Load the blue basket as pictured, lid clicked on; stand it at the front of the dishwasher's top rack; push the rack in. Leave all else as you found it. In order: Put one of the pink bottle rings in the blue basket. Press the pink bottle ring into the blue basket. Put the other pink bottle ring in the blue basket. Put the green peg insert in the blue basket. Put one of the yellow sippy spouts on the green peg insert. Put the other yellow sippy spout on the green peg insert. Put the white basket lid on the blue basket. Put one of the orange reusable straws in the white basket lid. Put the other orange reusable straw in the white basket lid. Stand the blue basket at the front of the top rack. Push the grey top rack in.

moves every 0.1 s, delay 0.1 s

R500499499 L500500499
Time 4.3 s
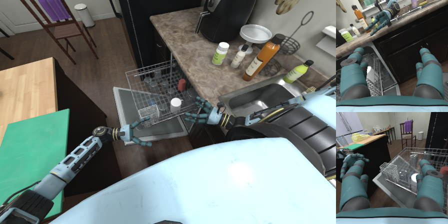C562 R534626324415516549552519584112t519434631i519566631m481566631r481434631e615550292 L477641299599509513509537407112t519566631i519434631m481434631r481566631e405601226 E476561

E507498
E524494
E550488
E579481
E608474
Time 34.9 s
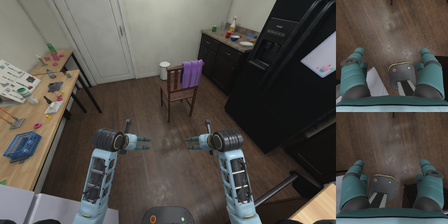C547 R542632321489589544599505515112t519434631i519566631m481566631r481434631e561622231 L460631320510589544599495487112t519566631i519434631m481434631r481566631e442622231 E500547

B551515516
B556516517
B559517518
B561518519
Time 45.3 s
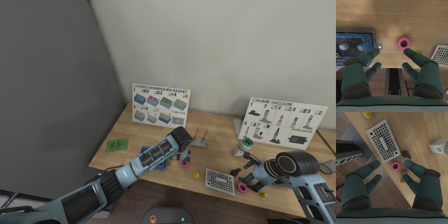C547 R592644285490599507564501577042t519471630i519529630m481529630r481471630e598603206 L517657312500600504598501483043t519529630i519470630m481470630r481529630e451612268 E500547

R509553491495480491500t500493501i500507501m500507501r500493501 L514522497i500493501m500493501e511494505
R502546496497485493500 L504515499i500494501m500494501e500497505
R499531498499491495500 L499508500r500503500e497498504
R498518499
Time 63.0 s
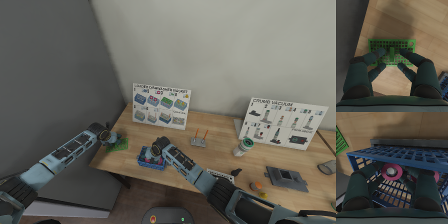C547 R472678319460591508590540483030t519477631i519523631m481523631r481476631e548615261 L415672342494596528598500520028t518523630i519479630m481479630r481521630e395596257 E500547

L500520500t500493499i500509498m500509498r500490498
Rr500499500 L500513499t500503502i500497502m500497502r500504502e504502503
R501497499 L501507499t500503501i500495502m500496502
R503482498r500501500 L501503499t500504501m500494502
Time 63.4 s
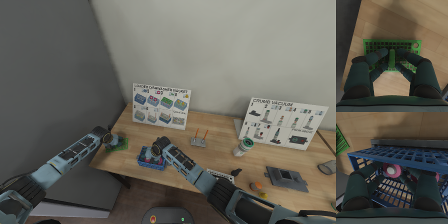C547 R472678319460591508590541483034t519475631i519525631m481525631r481474631e548615261 L415679343494596528598500520020t518520630i519483630m481483630r481516630e399599258 E500547

R506465498r500501500
R508453497t500499500r500499500 Lr500503500
R510450497500501500500m500501500r500499500 Lm500498500r500504500
R520456494500505498500i500501500e516503496 Lm500498500
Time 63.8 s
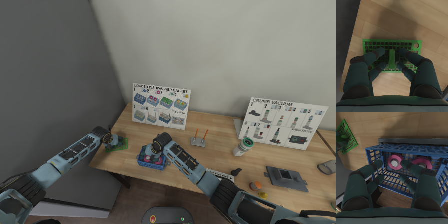C547 R474667318459591508589541483035t519474631i519526631m481526631r481475631e551616261 L415679343494596528598500520028t518522631i519478631m481479631r481520631e399598258 E500547

R530465490500509497500e521505491 Lm500498501r500504501
R527479491500508497500 Lm500497501
R517490494
hold
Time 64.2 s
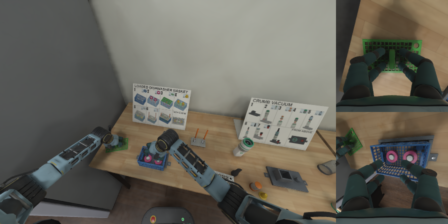C547 R482656316463592512589539476036t519474631i519526631m481526631r481474631e557617258 L415679343494596528598500520028t518522631i519478631m481478631r481522631e399598259 E500547

hold
hold
hold
Le505507496
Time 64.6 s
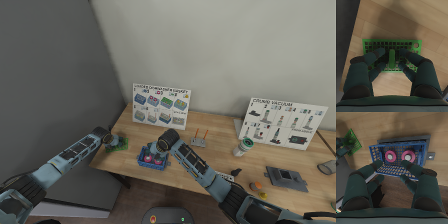C547 R482656316463592512589539475036t519474631i519526631m481526631r481474631e558618258 L415679343494596528598500520028t518522631i519478631m481478631r481523631e399598259 E500547

L501500500501500500500e510514493
Le515518490
Le516518490
Lr500501500
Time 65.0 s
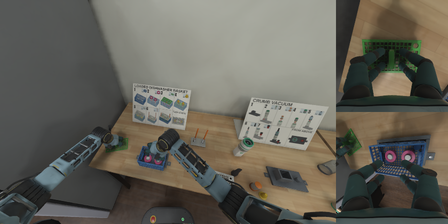C547 R482656316463592512589539475036t519474631i519526631m481526631r481474631e558618258 L415679343495596529598500520028t518522631i519478631m481477631r481523631e401602257 E500547

Lr500500501
hold
Lr500499500
hold
Lm500501500
Rt500498500i500502500m500502500r500498500 Lt500499500i500502500r500498500
Rt500496500i500504500m500504500r500496500 Lt500495500i500505500m500505500r500494500
hold
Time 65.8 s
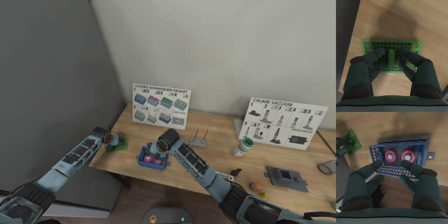C547 R482656316463592512589539475037t519473631i519527631m481527631r481474631e557618258 L415679343495596529598500520028t518522631i519478631m481477631r481523631e403604255 E500547

Lt500495500i500505500m500506500r500494500
Lt500495500i500505500m500506500r500494500
Lt500495500i500505500m500506500r500494500
Lt500495500i500505500m500506500r500494500
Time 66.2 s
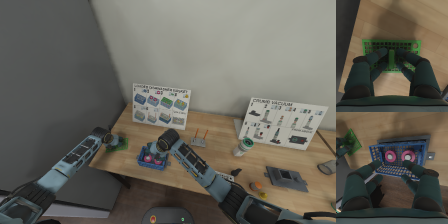C547 R482656316463592512589539475044t519470631i519530631m481530631r481470631e557618258 L415679343495596529598500520016t518516631i519484631m481482631r481518631e404604255 E500547

Lt500496500i500505500m500506500r500494500
Lt500498499i500505498m500505498r500495498
Lt500491495i500516492m500516492r500485492
Lt500484491i500526485m500526486r500475486
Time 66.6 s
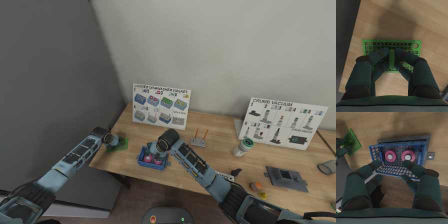C547 R482656316463592512589539475044t519470631i519530631m481530631r481470631e558618258 L415679343494596529598500520009t518512631i519487632m481487632r481512632e404604255 E500547

R513498495500505499500 Lt500482490i500528483m500527484r500473484
R533497488500512497500e508509471 Lt500484492i500525486m500524487r500476487
R552496482500518495500e506512451 L501491498t500482491i500527483m500527484r500473484
R562496479500522494500e499511439 L501479498
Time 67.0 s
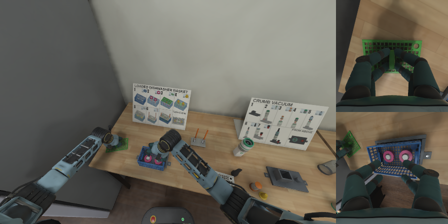C547 R486655315465593513588538471044t519470631i519530631m481530631r481470631e559619254 L415679343494596529598500520006t518511630i519489630m481489630r481511630e404604255 E500547

R565496478499523493500e493506437 L503462497500502500500t500488495i500519490m500518491r500482491
R565496478499523492500e486501438 L507449496500506500500
R565496479499523492500e483496443 L519449490500509500500t500486494i500522488m500521489r500479489
R566497479500524491500e482493447 L535459482500510500500t500484492i500525486m500524487r500476487
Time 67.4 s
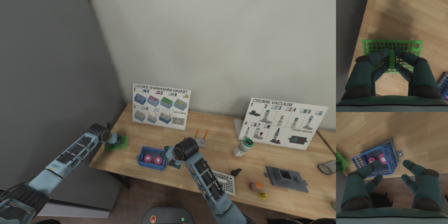C547 R507654309475594521580533449044t519470631i519530631m481530631r481470631e559622233 L416669342495596529598500518006t518511630i519489630m481489630r481511630e400602253 E500547

R567497478500524491500e487491454 L550472475500510500500t500482491i500528484m500527485r500473485
R566496478500524491500e492490460 L558479471500510500500
R566496478499523492500e489488465 L560483470499511500500m500527484r500474484
R565496479499523492500 L561485469499511500500
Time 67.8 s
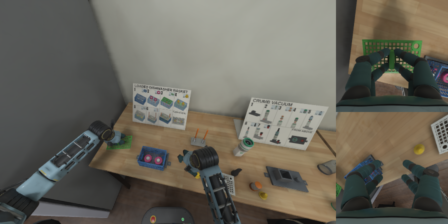C547 R529652302489596526566526429044t519470631i519530631m481530631r481470631e555619216 L430657336498595530600500506006t518511630i519489630m481489630r481511630e397601251 E500547

R566498479499523492500 L561488469499511500500
R565499479499523492500 L561490469500510500500
R565501479497524492500e502494485 L562491469500510500500
R565502479496524493500e503496492 L562492469500510500500t501485493i500523487m500523488r500478488
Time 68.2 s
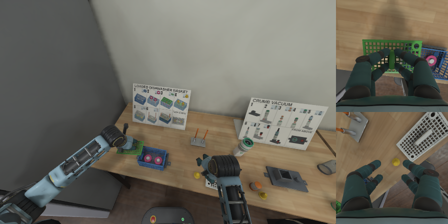C547 R551652296503597526547521414044t519470631i519530631m481530631r481470631e553615207 L450653326501595530600501493005t518511630i519489630m481489630r481511630e401604250 E500547

R565504479495524494500e503499497 L554496473499509499500t501488495i500519490m500519491r500482491
R565505479495523495500e503501501 L541501479499507499500
R565506479494523495500e504503505 L525505487t500488495
R564507479494523495500e506505509 L512506493500502500500
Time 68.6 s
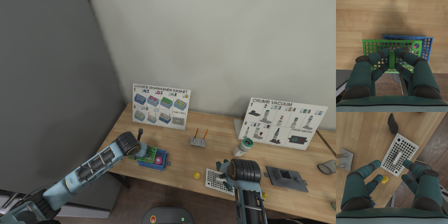C547 R573653289515597518523515404044t519470631i519530631m481530631r481470631e553614205 L468652317505596529599500483006t519511630i519489630m481488630r481511630e408609252 E500547

R565506480494523494500e505506514 L504505497
R564506480494523494500e498508521
R551504484496519495500e497507520 L500501499
R530503489e497505513
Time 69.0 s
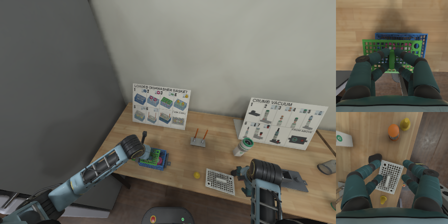C547 R595655283524597506497507400044t519470631i519530631m481530631r481470631e555616209 L471654316505596529598500482006t518511630i519489630m481488630r481511630e410610252 E500547

Re499502505
R503500497
hold
hold
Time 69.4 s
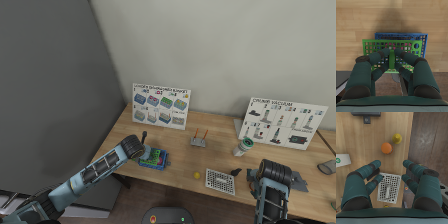C547 R603656280527596502487506401044t519470631i519530631m481530631r481470631e554617212 L471654315505596529598500481006t518511630i519489630m481488630r481511630e410610252 E500547

hold
hold
R500501499 L499500499
hold
hold
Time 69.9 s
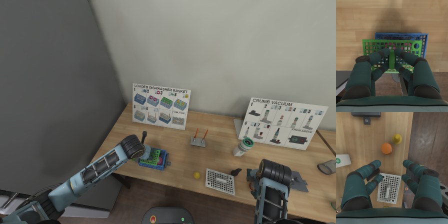C547 R603656280527596502487506401044t519470631i519530631m481530631r481470631e554617212 L471654315505596529598500482006t518511630i519489630m481488630r481511630e410610252 E500547

hold
L501500500
L510502503
L519506506500499500500
L522510506
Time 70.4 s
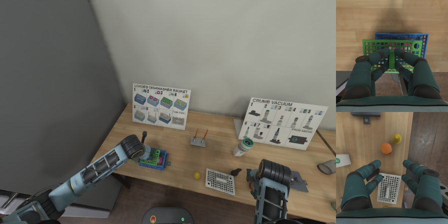C547 R603656280527596502487506401044t519470631i519530631m481530631r481470631e554617212 L472654316505596529598500482006t518511630i519489630m481488630r481511630e410610252 E500547

L518513505t500487494i500521489m500520489r500481490
L510515502t500485493i500524487m500523487r500478488
R499499499 L504516500t500483492i500527485m500526485r500475486
R499499499 L501518499t500482491i500528483m500527484r500474485
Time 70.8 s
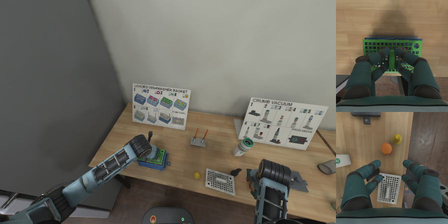C547 R603656280527596502487506401044t519470631i519530631m481530631r481470631e553617212 L478658318504596529598501482006t518511630i519489630m481489630r481511630e416613254 E500547

L500520499
L500524499t500488494i500520489m500520490r500482491
L500526499t500486493i500522488m500522488r500480489
L499521499t500484492i500525486m500524486r500477487
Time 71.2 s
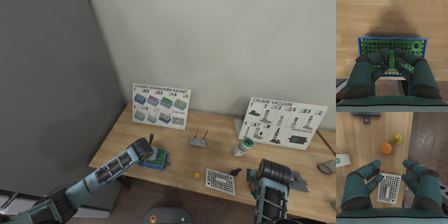C547 R603656280527596502487506401044t519470631i519530631m481530631r481470631e554617212 L479665318505596529598500483006t518511630i519489630m481489630r481511630e418614253 E500547

L499514498t500482491i500528483m500527484r500474485
L499507498
Lt500488495i500520490m500520490r500482491
L500501499m500519491
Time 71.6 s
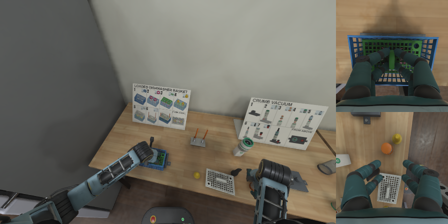C547 R603656280527596502487506401044t519470631i519530631m481530631r481470631e554617212 L478671318505596529598500482005t518511629i519489630m481489630r481511630e418614252 E500547

hold
hold
R516499494498506499500 Lt500494498i500510496m500510496r500491496
R533498489497512498500 Lt500499500i500500499m500501500r500501500
R546498486496517497500e510507524 Lt500502500i500498500m500498500r500502500
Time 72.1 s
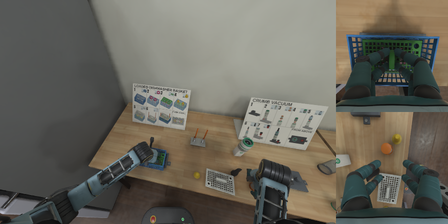C547 R604656280527596501486505401044t519470631i519530631m481530631r481470631e554618213 L478672318505596529598500482006t518511630i519489630m481488630r481511630e418614252 E500547

R550499485496518496500e505508531 Lt500504500i500496500m500496500r500504500
R549503485496518496500e504508535 Lt500506500i500494500m500494500r500506500
R545507485496517496500e504507534 Lt500507500i500493500m500493500r500508500
R532512489497512497500e500504527 Lt500504501i500495501m500492501r500508501
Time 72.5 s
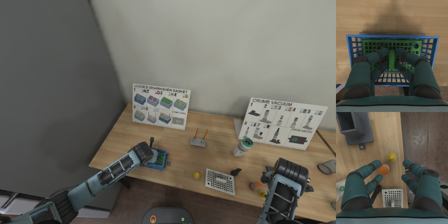C547 R620656275529595491467502406044t519470631i519530631m481530631r481470631e556620222 L478672318505596529598500482014t518515630i519485630m481485630r481514630e418614252 E500547

R518515493e497501517 L500497499t500502501m500493501r500507502
R506513497 L500482499m500494501r500506502e495496505
R501508499 L498464499m500498501r500504501
R500503499 L488452497501501499500m500501500r500499500
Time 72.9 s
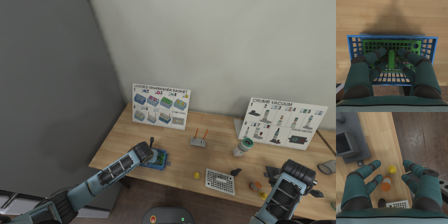C547 R628661272530594486457500410044t519470631i519530631m481530631r481470631e556621229 L478670318505596529598500482024t518520631i519480631m481478631r481522631e418614252 E500547

L480452495502501499500m500503500
L481466495502501500500r500497500
hold
R499500499
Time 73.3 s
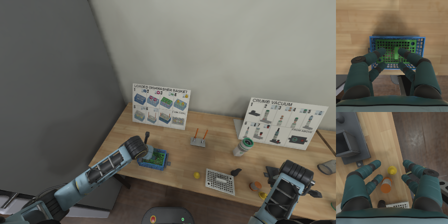C547 R628662272531594485457500410044t519470631i519530631m481530631r481470631e556621229 L474655317506595531598500481024t518520631i519480631m481479631r481522631e411611252 E500547

hold
hold
hold
R500511499t500502500i500497500m500497500r500503500 L481487494502501499500t500510500i500490500m500490500r500510500
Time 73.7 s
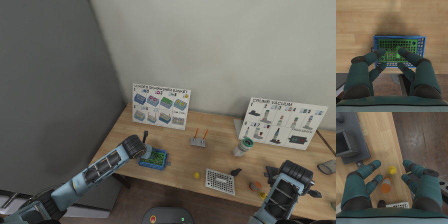C547 R628662272531594485457500410044t519470631i519530631m481530631r481470631e556621229 L473654317506595531598500481024t518520631i519480631m481480631r481520632e411611252 E500547

R500524500t500509498i500486497m500486497r500514497 L461475490504502499500
R499532500t500503500i500495500m500495500r500505500 L445466487505503498500e444464476
R498532499t500511498i500484496m500484496r500516496 L441467487505503499500
R499527499t500499501i500504501m500504501r500496501 L451477489504503499500
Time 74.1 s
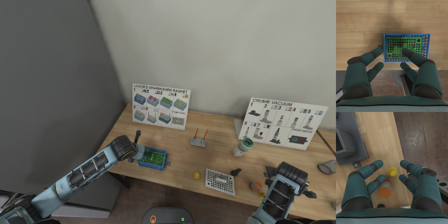C547 R628668272530594485457500410031t519475630i519522629m481522629r481478630e555621229 L463648314507594534598500480041t518529631i519471632m481472631r481529632e401605247 E500547

R500522499 L464488491503503500500
R501514500i500508502m500508502r500492502 L480497495
R501509500 L491502497
hold
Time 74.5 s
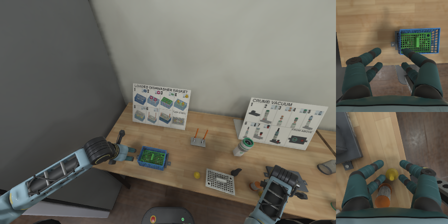C547 R629676273531594485457500410033t519475631i519524630m481524630r481476630e555621229 L449642312509592538597500476043t518530631i519470631m481470631r481530632e388593240 E500547

hold
hold
L500500499
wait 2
Rt500504500i500490500m500490500r500509500
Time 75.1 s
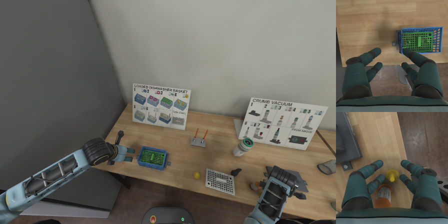C547 R628677273531594486457500410035t519475631i519526631m481526631r481475631e555621229 L449643311509592538597500476043t518530631i519470631m481470631r481530632e387592239 E500547

hold
Rt500504500i500496500m500496500r500504500
Rt500504500i500496500m500496500r500504500
Rt500504500m500501500r500499500
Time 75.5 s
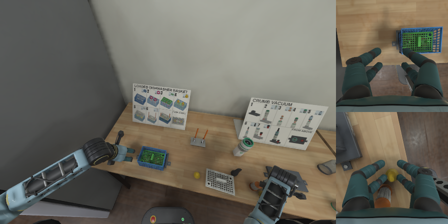C547 R628677273531594486457500410024t519479631i519518631m481519631r481481631e555621229 L449643311509592538597500476043t518530631i519470631m481470631r481530632e387592239 E500547

Rt500504500
Ri500496499m500495499r500505499
Rt500511496i500483493m500480493r500520493
Rt500519491i500470484m500468484r500533484
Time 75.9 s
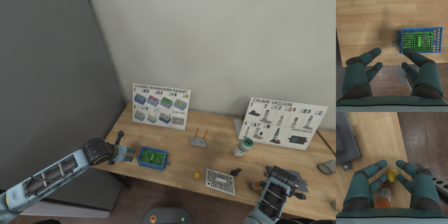C547 R628677273531594486457500410016t519483631i519515630m481518631r481482631e555621229 L449643311509592538597500476043t518530631i519470631m481470631r481530632e387592239 E500547

Rt500520490i500471483m500466481r500534481
Rt500493503i500512505m500500501r500500501
Rt500492504
R500493499t500492504i500514506
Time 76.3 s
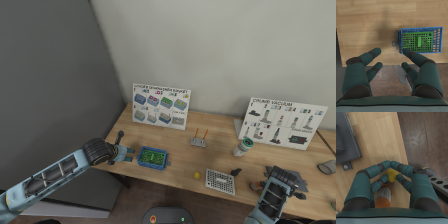C547 R628677273531594486457500410000t519490628i519505627m481517631r481483631e555621229 L449643311509592538597500476043t518530631i519470631m481470631r481530632e387592239 E500547

R499482499e501500497
R499466499m500497499r500502499e502500497
R498450499i500501500r500503499e503500499
R490447503500494500500
